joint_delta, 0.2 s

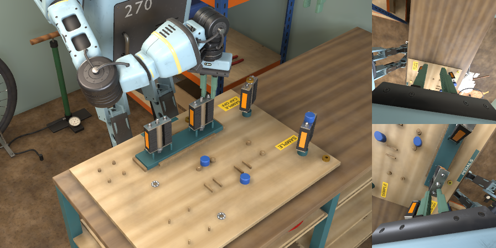R joints 78 15 -72 107 71 -107 137, 377 -19 989, 0 0 -100, -78 -62 0, 15. L joints 102 53 -64 104 96 -115 -37, 436 299 1176, 0 0 -100, 100 1 0, 32. Torso joints 499. Base. Camera 1187 -723 1762, -61 47 -64, 61 79 0

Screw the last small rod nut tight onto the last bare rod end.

R595520412503576582272500 L500500500501500500500500 B500500500
